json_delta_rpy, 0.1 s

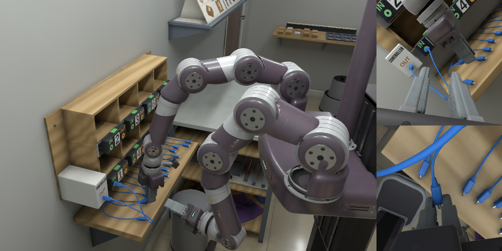R 502 -106 73, 6 1 -100, 63 -77 3, 12. L 411 10 145, 83 -55 -8, -37 -45 -81, 30. Base. Camera 325 837 902, 4 -87 -48, -100 -7 3

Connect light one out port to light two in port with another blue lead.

{"right": {"position": {"x": 0.6, "y": -1.8, "z": 4.8}, "rotation": {"roll": -0.2, "pitch": -3.4, "yaw": 5.1}, "grip": 0.00}}
